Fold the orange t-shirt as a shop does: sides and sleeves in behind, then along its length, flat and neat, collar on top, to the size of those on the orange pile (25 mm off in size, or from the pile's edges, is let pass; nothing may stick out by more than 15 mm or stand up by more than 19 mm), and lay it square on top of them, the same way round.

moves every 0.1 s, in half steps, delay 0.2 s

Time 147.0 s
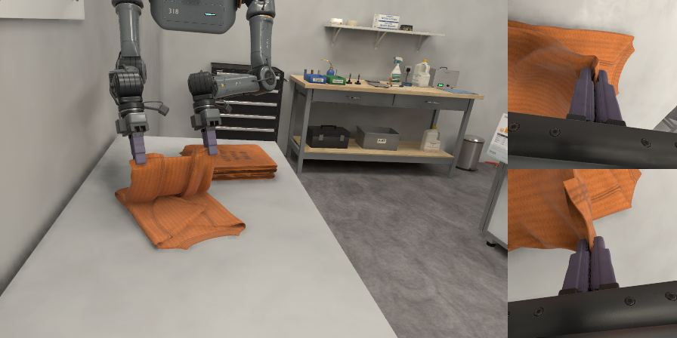C520 R433596499523591466551459424006e398549604 L480596529523591466550459424006e515549619

R500502500
hold
hold
hold
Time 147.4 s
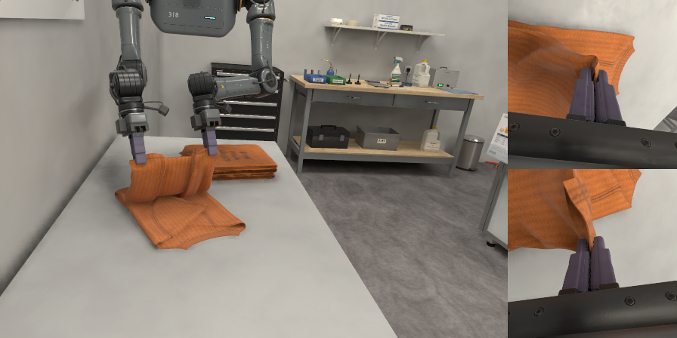C520 R434596499523591466551459424006e398551604 L480596529523591466550459424006e516550618

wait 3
R498500501 L500500503
R498500504 L499500506 B502500500
R499500508 L499500508 B504500500
R499500511 L497500510 B506500500
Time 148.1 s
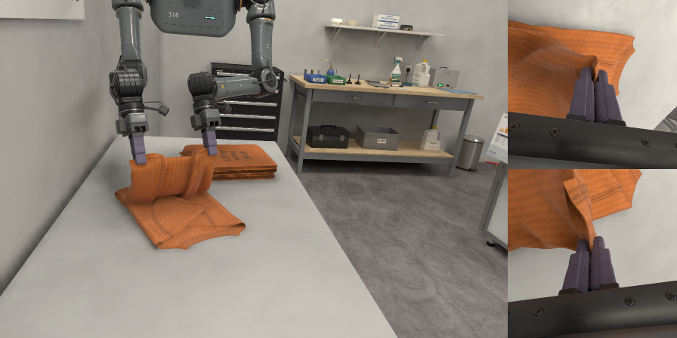C520 R433596499523591466551459424006e398551605 L479596530523591466550459424006e516550618

R498500514 L497500512 B508501501
R495500516 L496500518 B509501501
R496500518 L497500520 B510501500
R494500522500502500500 L494500522 B512500500
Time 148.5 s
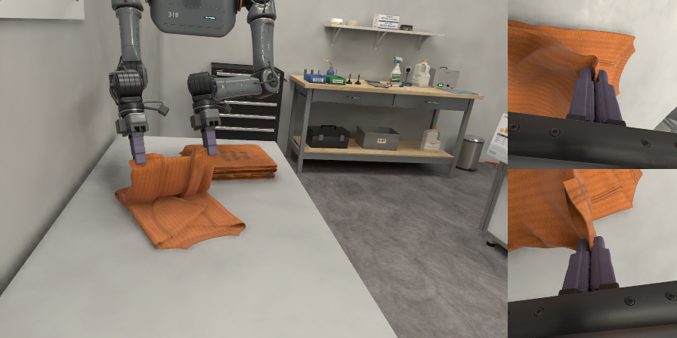C520 R434596499523591466551459424006e399552605 L479596530523591466550459424006e519550616

R492500526 L494500525 B513500501
R492500526 L494500525 B514501501
R495500529 L494500528 B514501501
R495500529 L495500529 B515501501
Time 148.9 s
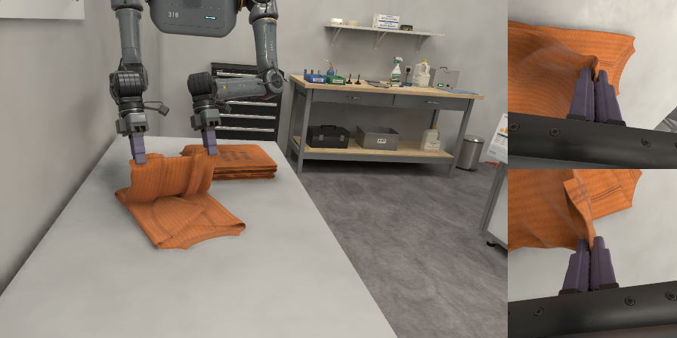C520 R433596499523591466550459424006e399554605 L479596529523591466550459424006e524550611

R492502529 L492500529 B516501501
R492500529 L492500529 B516501500
R493500530 L495500529500502500500 B516501500
R493502533 L493500530 B515501501
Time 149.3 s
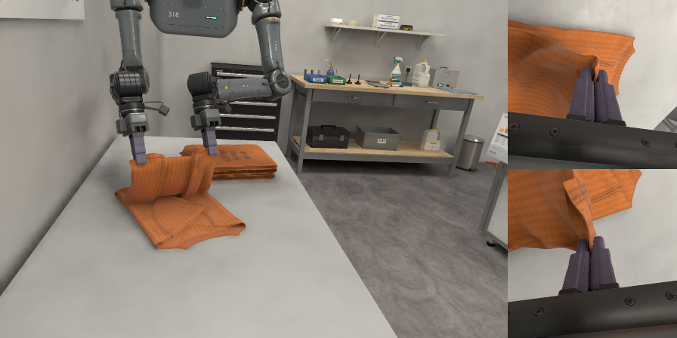C520 R434596499523591466550459424006e400556604 L480596529523591466551459424006e529549604

R493500530 L493502530 B515500501
R494500528 L494500528 B515500501
R492500526 L492500526 B515501501
R495500526 L495500526 B513501501
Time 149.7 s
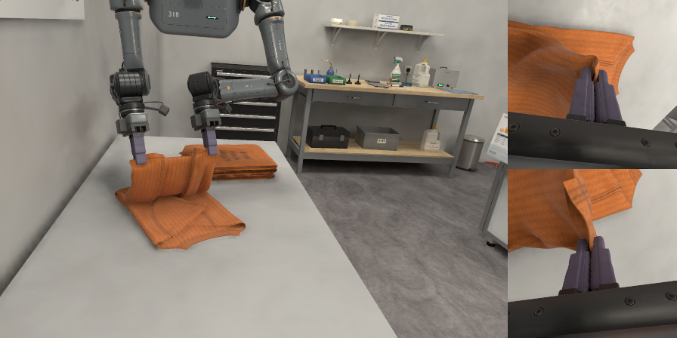C520 R433596499523591466551459424006e401558604 L479596529523591466550459424006e535548598

R496500524500502500500 L497500525 B512501500
R493502523 L494502522 B511501500
R493500518 L493500518 B510500501
R497500515 L497500515 B508500501
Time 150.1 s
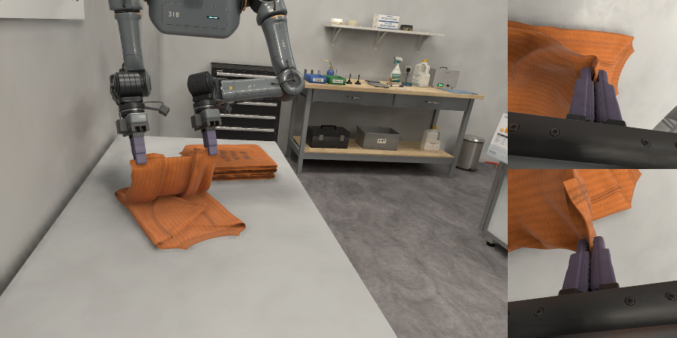C520 R433596499522591466550459424006e401558604 L480596529523591466550459424006e539547592

R497500512 L497500512 B507500500
R499500511 L499500511 B505500500
R498500507 L499500506 B503500500
hold
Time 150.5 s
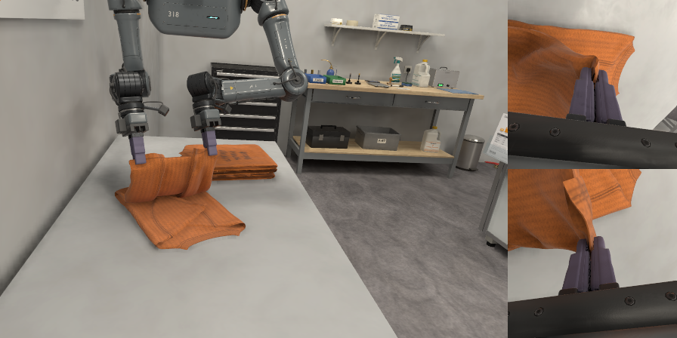C520 R433596499522591466550459424006e402559604 L479596529523591466550459424006e541546588

L500500503
R500500500
hold
hold
